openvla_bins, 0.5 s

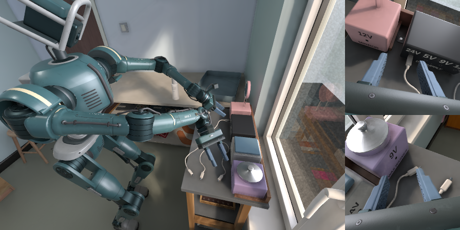R 196 189 653, 39 90 -19, -90 32 -29, 48. L 281 -21 888, 81 53 25, -14 59 -79, 54. Base. Camera 620, -10 -80 -59

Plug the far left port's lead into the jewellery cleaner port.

129 128 129 128 128 128 111 97 84 159 121 70 89 140 128 128 128
